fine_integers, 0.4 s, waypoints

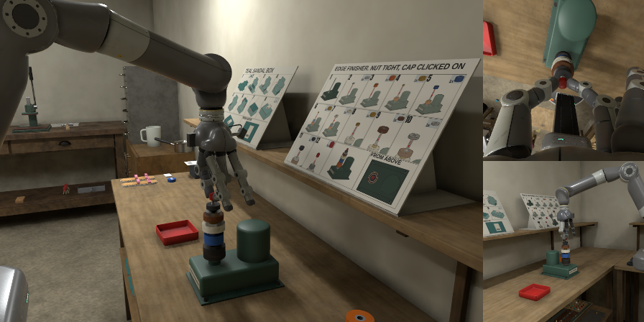R 582 172 257, 0 0 -100, 17 -99 0, 12, tips 0 -20 175, 30 111 168, 0 15 177, -30 111 168. Camera 264 -660 543, 42 88 -23, 90 -43 0
58184,17231,25731,-31297,-2718,-41,1151,0,-1982,17517,3034,11092,16806,0,1499,17733,-3034,11092,16805

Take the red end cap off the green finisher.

56968,17291,27182,-31337,-2223,-38,31,0,-259,16790,3034,9968,17452,0,-1134,16420,-3034,9968,17451
